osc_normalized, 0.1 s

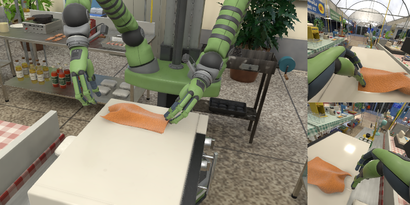R 751 -126 341, -8 29 -95, 99 10 -6, 40, tips 15 13 146, 23 68 143, 6 68 144. L 712 106 295, 43 -55 -71, -90 -35 -27, 40, tips 13 -13 146, 23 -68 144, 6 -68 144. Camera 1397 217 722, -85 -20 -48, -26 97 5

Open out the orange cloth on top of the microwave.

[0.007, 0.033, -0.014, -0.055, -0.007, 0.042, 0.39, 0.000, 0.025, 0.006, 0.003, -0.015, -0.002, 0.000, -0.008, -0.003, 0.000, 0.000, 0.000, 0.000, 0.000, 0.000, 0.32, 0.000, 0.000, 0.000, 0.000, 0.000, 0.000, 0.000, 0.000, 0.000]
